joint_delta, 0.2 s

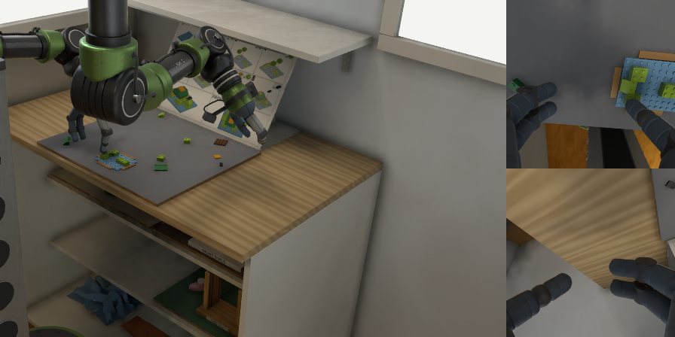R joints -15 -8 102 -48 -99 -45, 472 -248 140, 45 -21 -87, 42 91 0, 35, tips 0 -27 129, 12 26 130, -12 26 130. L joints -3 -20 101 40 -82 87, 315 143 42, -1 2 -100, 0 -100 -2, 73, tips 0 47 145, 12 -44 146, -12 -44 146. Torso joints 741. Base. Camera -642 -1063 779, 71 53 -46, 62 -78 8

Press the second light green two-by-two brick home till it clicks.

R500500499500500500501t500500500i500500500m500500500 L500505475502516487501t500500500i500499500m500499501
